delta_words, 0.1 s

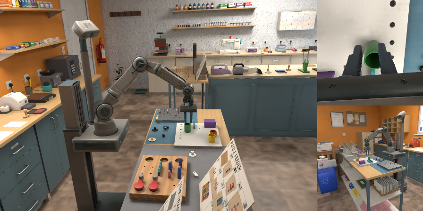R 174 692 1583, -1 100 0, -99 -1 12, 25. Base. Camera 814, -1 34 94, 100 4 0

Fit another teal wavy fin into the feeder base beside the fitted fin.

R right 22 away 50 tipaway 0 B500500500
